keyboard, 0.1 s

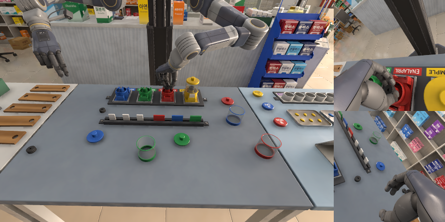R -396 269 559, 0 100 0, 51 0 -86, 39, tips 15 20 125, 24 74 126, 6 74 125, -10 40 66, -21 39 60. L 15 370 625, 0 100 0, 60 0 -80, 14, tips 21 -34 123, 23 -61 124, 5 -66 125, -10 -43 56, -22 -42 51. Base. Camera 445, 1 64 77, 100 -2 0

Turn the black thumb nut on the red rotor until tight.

R> d11 f10 s3 q4 L> r3 z5 thumb 0 1 0 index 0 -2 0 middle 0 -1 0
